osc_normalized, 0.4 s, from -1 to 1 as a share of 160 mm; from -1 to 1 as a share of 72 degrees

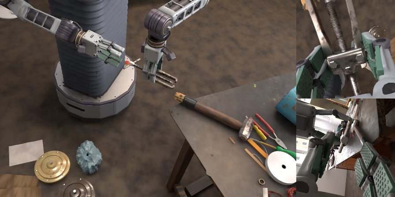R 459 384 208, 0 99 -15, 0 -15 -99, 46. L 463 541 197, 1 3 -100, 100 0 1, 60. Camera 1218 746 996, -61 -16 -78, -38 92 10

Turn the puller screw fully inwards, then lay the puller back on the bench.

[0.008, 0.059, -0.001, 0.000, 0.000, 0.000, 0.17, 0.000, 0.000, 0.000, 0.000, 0.000, 0.000, 0.11]
